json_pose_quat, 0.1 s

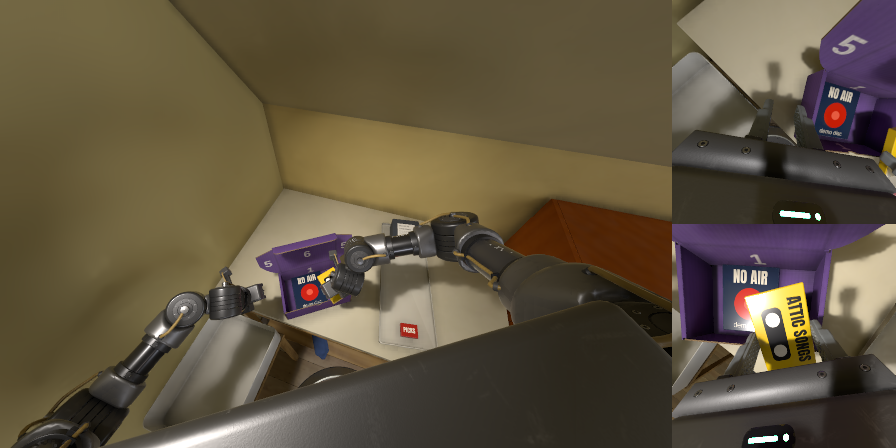R 441 -89 127, 36 10 -93, 33 -94 3, 70. L 468 178 137, 43 -10 -90, 6 -99 14, 30. Base. Camera 124 -18 876, 61 -15 -78, -24 -97 0
{"right": {"position": [0.441, -0.089, 0.127], "rotation": [0.019, -0.967, -0.168, -0.189], "gripper": 0.070}, "left": {"position": [0.468, 0.178, 0.137], "rotation": [0.063, 0.973, 0.043, 0.217], "gripper": 0.030}, "base": [0.000, 0.000, 0.000]}

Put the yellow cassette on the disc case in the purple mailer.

{"right": {"position": [0.462, -0.033, 0.127], "rotation": [0.012, -0.975, -0.077, -0.208], "gripper": 0.066}, "left": {"rotation": [0.064, 0.973, 0.043, 0.217]}}
